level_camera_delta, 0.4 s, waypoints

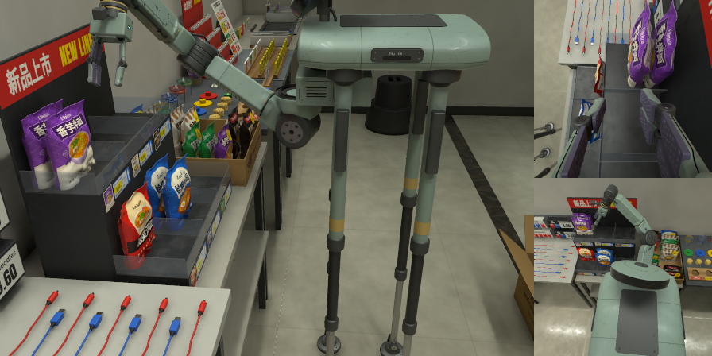R -382 322 1163, -11 86 -50, -99 -5 12, 45. Base. Camera 1568, -1 46 89, 100 3 0

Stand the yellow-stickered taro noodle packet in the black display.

R566566616500500498500 B500500500
